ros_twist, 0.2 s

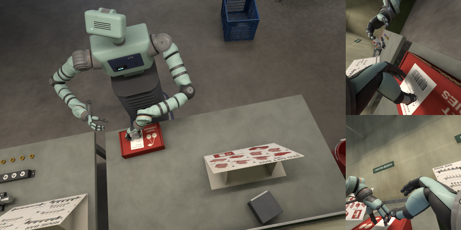R 394 -206 980, 37 90 -24, 83 -20 52, 46, tips 13 10 105, 17 68 105, 4 69 105. L 479 -59 890, 27 -1 -96, 5 100 0, 46, tips 12 -10 105, 18 -69 105, 4 -69 105. Base. Camera 987 169 2096, -44 1 -90, 22 97 -9

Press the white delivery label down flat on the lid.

right_twist: {linear: {x: -0.002, y: 0.001, z: 0.001}, angular: {x: 0.00, y: 0.00, z: 0.00}}
right_gripper: {position: 0.046}
right_thumb: {thumb_x: 0.000, thumb_y: 0.000, thumb_z: 0.000}
right_index: {index_x: 0.000, index_y: 0.000, index_z: 0.000}
right_middle: {middle_x: 0.000, middle_y: 0.000, middle_z: 0.000}
left_twist: {linear: {x: -0.011, y: -0.001, z: -0.040}, angular: {x: 0.00, y: 0.00, z: 0.00}}
left_gripper: {position: 0.046}
left_thumb: {thumb_x: 0.000, thumb_y: 0.000, thumb_z: 0.000}
left_index: {index_x: 0.000, index_y: 0.000, index_z: 0.000}
left_middle: {middle_x: 0.000, middle_y: 0.000, middle_z: 0.000}
cmd_vel: {linear: {x: 0.000, y: 0.000}, angular: {z: 0.00}}
